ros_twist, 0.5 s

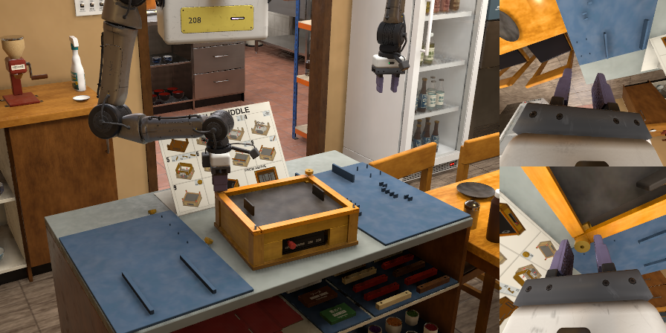R 241 -37 144, -1 0 -100, 99 -12 -1, 36. L 60 559 335, 1 0 -100, -19 -98 0, 36. Base. Camera 1774 -363 846, -89 24 -38, 26 97 0

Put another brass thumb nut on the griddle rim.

right_twist: {linear: {x: 0.009, y: -0.006, z: 0.046}, angular: {x: 0.00, y: 0.00, z: 0.38}}
right_gripper: {position: 0.033}
left_twist: {linear: {x: 0.000, y: 0.000, z: 0.000}, angular: {x: 0.00, y: 0.00, z: 0.00}}
left_gripper: {position: 0.036}
cmd_vel: {linear: {x: 0.000, y: 0.000}, angular: {z: 0.000}}
